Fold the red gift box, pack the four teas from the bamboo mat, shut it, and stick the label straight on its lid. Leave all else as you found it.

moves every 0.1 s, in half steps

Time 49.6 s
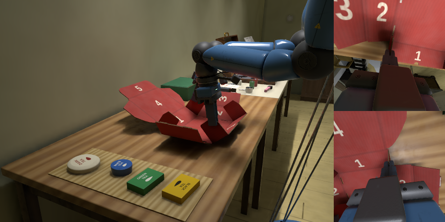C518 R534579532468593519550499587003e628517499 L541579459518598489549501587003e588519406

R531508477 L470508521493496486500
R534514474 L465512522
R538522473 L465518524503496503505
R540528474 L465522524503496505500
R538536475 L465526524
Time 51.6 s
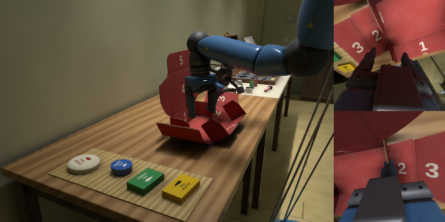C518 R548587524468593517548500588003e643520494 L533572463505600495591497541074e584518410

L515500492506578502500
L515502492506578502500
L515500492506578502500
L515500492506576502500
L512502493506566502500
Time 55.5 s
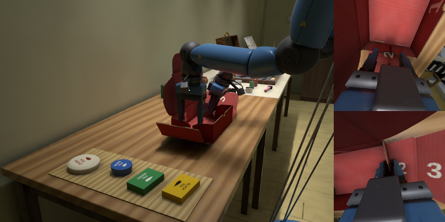C518 R549589523470594517548500588026e642520494 L523580468500600500587500451061e580517413

R509456496
R519420497496500499500 L501514496498500499507
R532424519485498494500
R541444548473496486500 L503512497
R544458568464496480500
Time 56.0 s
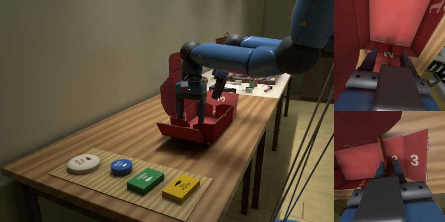C518 R556573528474596506547507588026e645520494 L523579468499600500587501451068e580517413

R548468577458496478500
R544480574458496487500
R540490567460498495500
R533500556461498506500
R525510546463498515500
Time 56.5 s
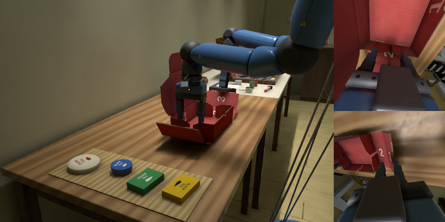C518 R568568546481593468545537581026e634517507 L523579468499600500587501451068e581517413

R519514538467500516500
R516512533471500515500
R512508524480500511500
R505506514490500506500
R501502504
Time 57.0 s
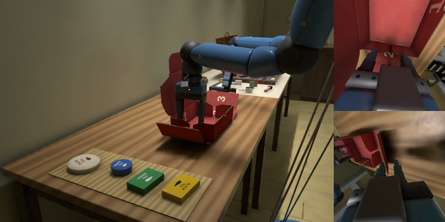C518 R572571553471580447538560570026e632515518 L523579468499600500587501451068e581517413

hold
hold
hold
R498502501
R498506501498500499500
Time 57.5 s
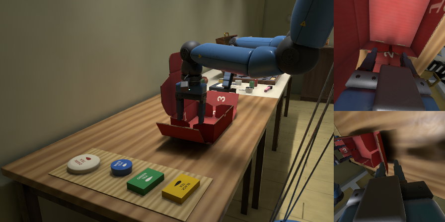C518 R572571554471580448539560570026e632515518 L523579468499600500587501451068e581517413

R498522499495500503500
R498538499493500504500
R499546498490500506500
R497548495490502506500
R491540487
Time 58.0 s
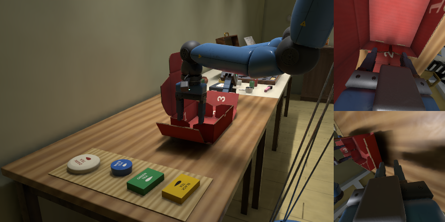C518 R572582553467574442536567565026e630513522 L523579468499600500587501451068e581517413

R484532475500500500500
R480530468
R480526466498500499524
R476498458493500504500
R470472450485500508500
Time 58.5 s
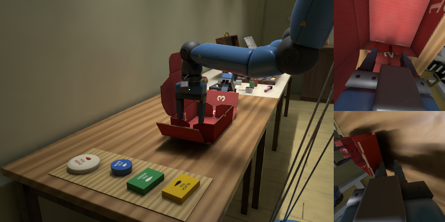C518 R566585542466571439534570562034e629514519 L523579468499600500587501451067e581517413

R466464443478500513500
R465470437475500514500
R465478437490500506500
R464486441508500494500
R467494446525500484500
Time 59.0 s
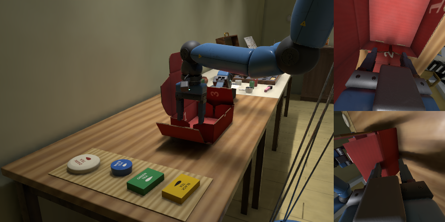C518 R557579526464567435533575558050e631516511 L523579468499600500587501451067e581517413

R472500451539500479500
R477504463546500475500
R483508471547500473500
R487512480539500477500
R491512487529500483500
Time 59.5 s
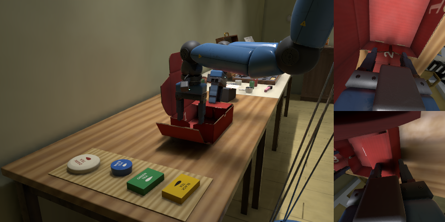C518 R552580518481592467545538581050e633518501 L523579469499600500587501451068e580517413

R495510495519500491500
R496508499510500494500
hold
hold
hold
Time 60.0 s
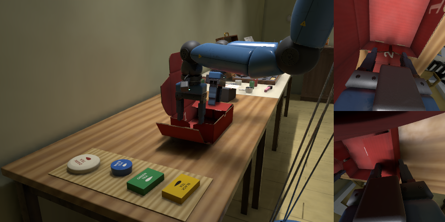C518 R552581517485595473546531583050e633518500 L523579469499600500587501451068e580517413

R498518501522500487500
R496532501543500480500
R490534508548502498500
R485530517544504522500
R487524525541502534500
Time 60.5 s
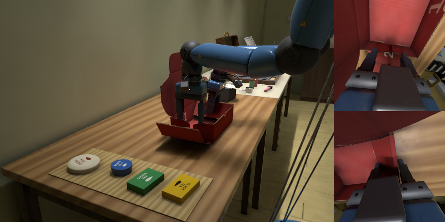C518 R549587519481598509548501588051e636519496 L523579468499600500587501451067e581517413

R488518530540498536500
R487514532540498536500
R488512530537498533460
R493508517522498518460
R497504505509498506460
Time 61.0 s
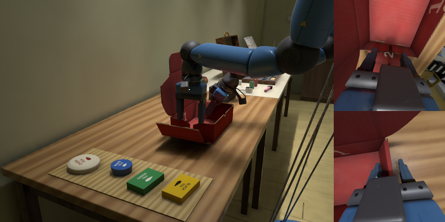C518 R547590524456583535548489587043e648520493 L523579469499600500587501451068e580517413

R498504506502500501500
R502502507501502498464
hold
hold
hold
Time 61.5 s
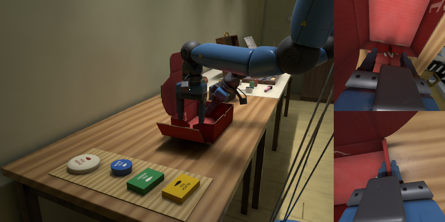C518 R548590525455583533548491587015e649520493 L523580469499600500587501451068e581517413

hold
hold
hold
R498516501505500495506
R496526501
R498532501
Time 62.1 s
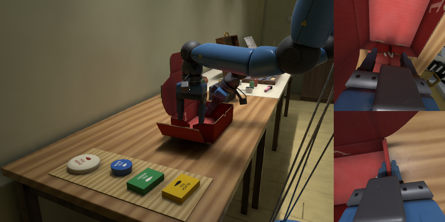C518 R547590525455583533547491588015e649520493 L523579469499600500587501451068e580517413

R498538501
R498536501503502495506
R498534499
hold
R498528501
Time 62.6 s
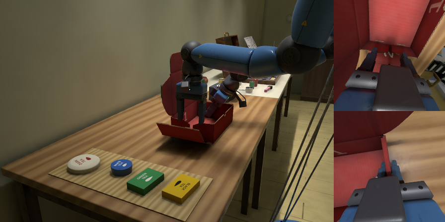C518 R548593525456584533548491587017e648520493 L523580469499600500587501451067e580517413

hold
hold
hold
R496516501 L504470486499498498460
R496508501 L507432475499494496460
R497506503 L493440471502468494460
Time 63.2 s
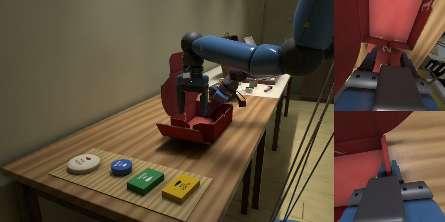C518 R547593525457584533547490588017e648520493 L524571465501600500590499456068e582518411

L486472467503440490500
R501506504506502500500 L481490464504424486463
L478496465504420486500
L476500467504418486500
L475500469504418486500
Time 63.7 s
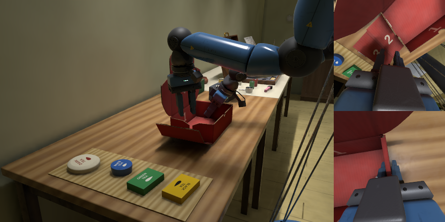C518 R547593525457584533547490588017e647520493 L518568455510599509595488527026e580518409

L476500467504420486500
L476500467504418486500
L475500469504418486500
L475500469504424485500
L474510460518452478500
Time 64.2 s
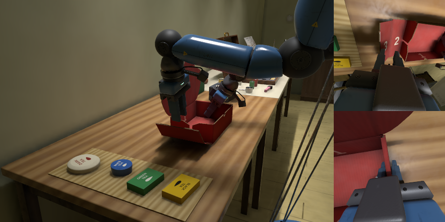C518 R547593525457584533548490587017e647520493 L512568446514596523550473582026e578518406

L471518453536480474500
L470520449547496473500
L472524451546500475500
L483548473534500482500
R501506504 L498570499522500489500
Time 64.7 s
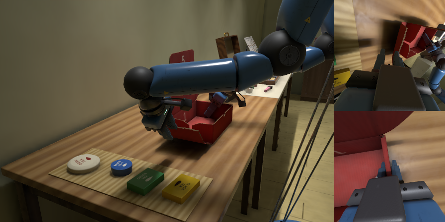C518 R547593525457584533548490587017e648520493 L505578436532576557537435566026e565515400

L511562520
L517542529
L518534532
L518528532500500500524
L522500541509500496500
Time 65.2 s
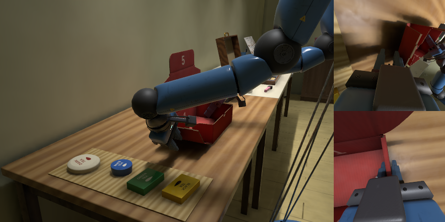C518 R547593525457584533548490587017e647520493 L510588444533573559536432564026e564514402

L528470551517500490500
L531462556522500487500
L533468561524500488500
L535478563510500494500
L533484561493500504500
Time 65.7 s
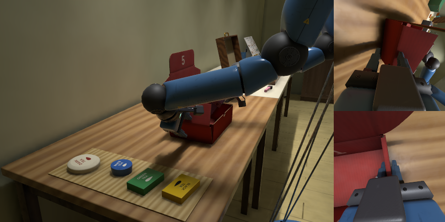C518 R547593525457584533548490587017e647520493 L519580460538562568530422555050e569516404

L531492556476500512500
L526498548462500519500
L521502539456500525500
L518508532454502525500
L512514524459500522500
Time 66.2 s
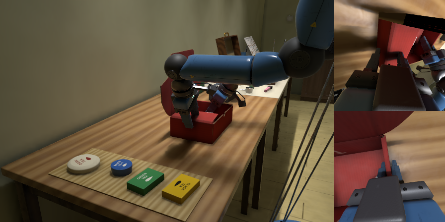C518 R547593525457584533548490587017e647520493 L525580471522589540543454578050e580518407

L507512514468500518500
L502508507478500511500
L499506502488500505500
hold
hold
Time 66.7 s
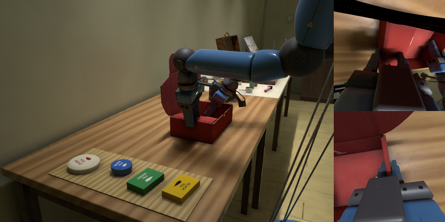C518 R547593525457584533548490587017e647520493 L526581472515595528546469583050e581518409

L499520502478500513500
L497534505460498526500
L488532507473496538500
L476526504495498548500
L472524497506500553500
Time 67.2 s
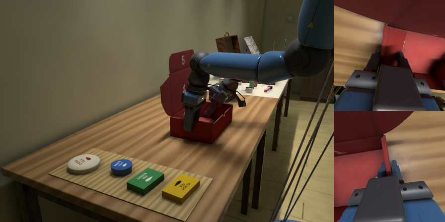C518 R547593525457584533548490587017e647520493 L523588473482598511548499587050e585518410

L469520494508500554500
L467516491509502552500
L471512492508504548460
L483506495504502530460
L492502498501500511460
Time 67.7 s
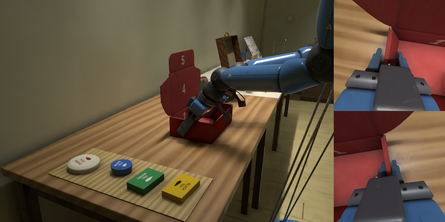C518 R547593525457584533548490587017e647520493 L517590473448583518548512587038e594520401

L494500498499500502460
L495502495498500499490
L499504498496498501490
L501504502493498502492
L501504502495498503492
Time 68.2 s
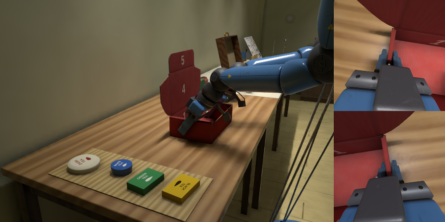C518 R547593525457584533548490587017e647520493 L516590472448583519549510587016e594520400

L499502502496498501491
L499502502495498503492
L499502502493498502492
L499502502493498502492
hold
hold
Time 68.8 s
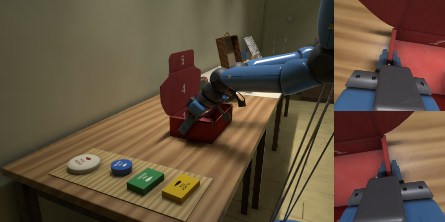C518 R547593525457584533548490587017e647520493 L516590472449584520549509587015e594520400

hold
hold
L499512502493498502506
L499522502
L499530502
L500538500
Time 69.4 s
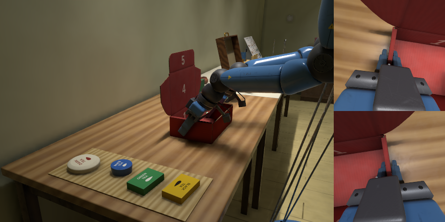C518 R547593525457584534548490587017e647520493 L516592472448584519549510587018e594520401

L500538500493498502506
L499532502
L499530502495498503506
hold
hold
hold
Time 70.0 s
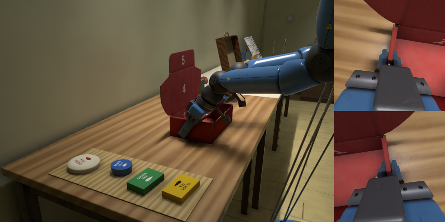C518 R547593525457584534548490587017e647520493 L517593472450584519549510587017e593520402

hold
R497500503 L498510501
R495494505504498499515 L498496501498498506515
L497492503
R499496504
R502498501504500499500
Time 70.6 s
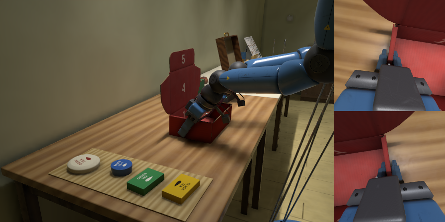C518 R546592526456584533548490587017e648520493 L516593472449584518548510587024e594520401

hold
L501500498
R500492500500500500500 L500492500500500500500
R505456495489500501500 L509458498506498491500
R518420488479500501500 L519420493511498482540
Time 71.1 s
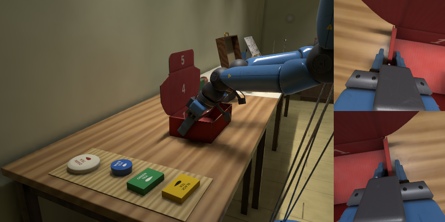C518 R547588525456584532548491588032e649520493 L517588472450584519548508587032e595520399

R533408486479500494500 L525412478508494477540
R545416487485496486500 L524424459502486476540
R543430503494488484500 L498454437500468477540
R536444520500482485500 L467478421502450478540
R532450527503478488500 L454490415504442478528
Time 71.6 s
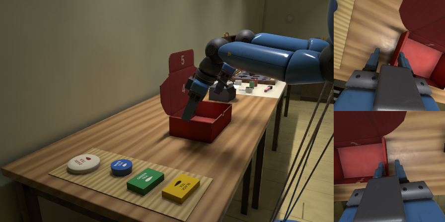C518 R557566525463591520540496592032e655519491 L518571458465592514526495596061e598520396

R534450528505478489500 L453492413503440480500
R536448526505478489500 L454490411505440481500
R534450526505480489500 L456490409505440481500
R527458522505482491500 L455490411503440480500
R521470516504486493500 L454490411503440480500
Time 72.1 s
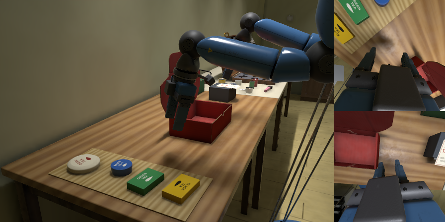C518 R566553532468593516520490597032e655519490 L506569434479598503470491595074e591520401

R510484509 L454490411504440478500
L454490411504440478500
R499500502501500498500 L453490413503440480500
R500500500 L457490414503446482500
L461492421501466488500
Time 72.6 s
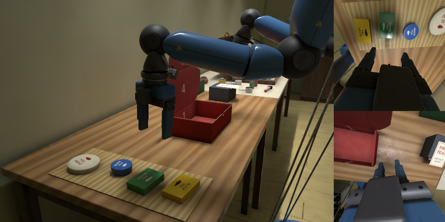C518 R568551533470594516517488598032e654520490 L493566410498600500423498563074e573517401

L468496435499486496500
L478500457498496499500
L489500478
hold
hold
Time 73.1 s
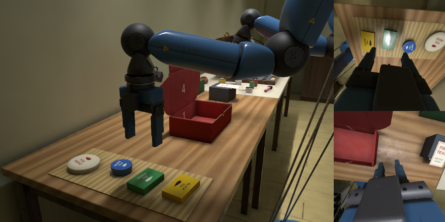C518 R568551533470594516517488598032e654520490 L488566400500600500419500558074e567515399

hold
hold
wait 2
L501498498
L502498499
hold
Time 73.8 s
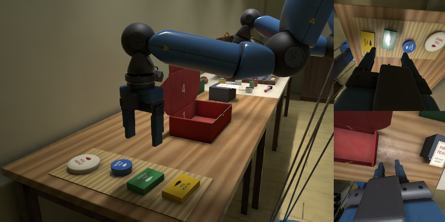C518 R568551533470594516517488598032e654520490 L488566400500600500419500558074e568515399

hold
hold
R500504500 L500504500
R500518500e502518499 L500518500e500518500
R502534501e502536499 L500534500e500536500
R502544501e502544499 L500546500e500544500
